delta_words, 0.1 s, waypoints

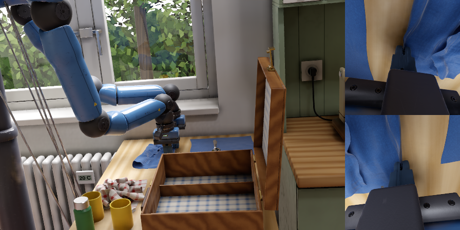R -75 646 1584, 1 100 0, 99 -1 -11, 2. L -48 646 1741, 1 100 0, -99 1 11, 2. Base. Camera 659, -3 28 96, 100 10 0

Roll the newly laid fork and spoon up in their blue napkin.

R left 4 down 4 tipaway 0 open 3 L left 3 down 4 near 1 tipaway 0 open 2 B500500501
